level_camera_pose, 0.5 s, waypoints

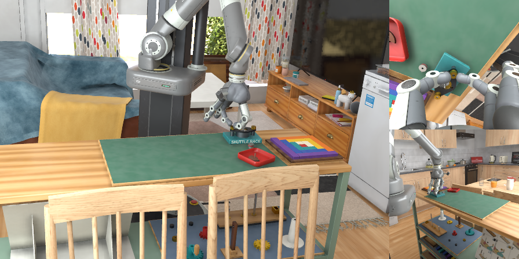R 178 586 1643, 0 100 0, -68 0 74, 10, tips 0 -19 158, 30 112 167, 0 15 160, -30 115 166. Base. Camera 1494, 2 35 94, 100 -6 0
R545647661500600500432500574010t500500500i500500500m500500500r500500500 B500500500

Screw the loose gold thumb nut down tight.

R544647661500600500419500558012t500498500m500502500r500501499
